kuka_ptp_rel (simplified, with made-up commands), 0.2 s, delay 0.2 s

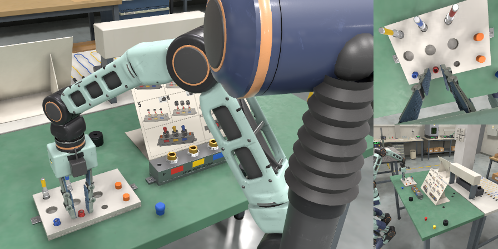R joints -28 27 3 96 -2 57 32, 469 256 46, 0 0 -100, -1 -100 0, 30. Torso joints 259. Base. Camera -265 410 695, 73 -46 -50, -52 -85 2

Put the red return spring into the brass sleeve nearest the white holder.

PTP_REL {A1 -0.05, A2 0.11, A3 0.00, A4 -0.03, A5 -0.01, A6 -0.07, A7 0.05}
